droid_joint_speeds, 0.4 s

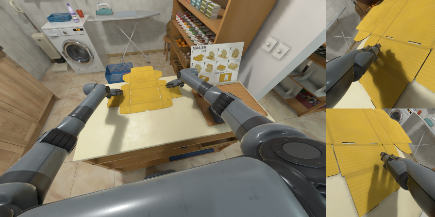R joints 49 30 -42 44 68 -50 -25, 713 -252 841, -9 -6 -99, 82 56 -11, 29, tips 58 103 74, 33 143 96, 6 154 100, -22 144 97. L joints 44 28 -36 51 53 -49 -10, 714 238 838, -8 4 -100, -90 42 9, 29, tips 58 -103 74, 33 -143 96, 6 -154 100, -22 -144 97. Torso joints 745. Base. Head -12 55. Camera 120 -15 1489, 56 -12 -82, -21 -98 0

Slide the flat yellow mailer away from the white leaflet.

[0.00, 0.00, 0.00, 0.01, 0.00, 0.00, 0.00, 0.71, 0.000, 0.000, 0.000, 0.000, 0.000, 0.000, 0.000, 0.000, 0.000, 0.000, 0.000, 0.000, -0.01, 0.00, 0.00, 0.02, -0.01, 0.00, 0.01, 0.72, 0.000, 0.000, 0.000, 0.000, 0.000, 0.000, 0.000, 0.000, 0.003, 0.000, 0.000, 0.000, 0.000, -0.021, 0.000, 0.000, 0.00, 0.00]
